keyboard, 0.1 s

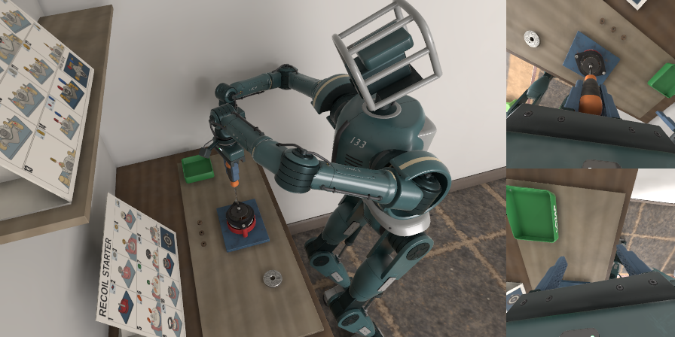R -163 868 1147, -1 100 0, 84 0 55, 92. L -139 766 837, -2 100 -3, -53 2 85, 29. Base. Camera 1030, -6 67 74, 100 10 0

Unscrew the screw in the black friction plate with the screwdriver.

L> s1 e13 x28
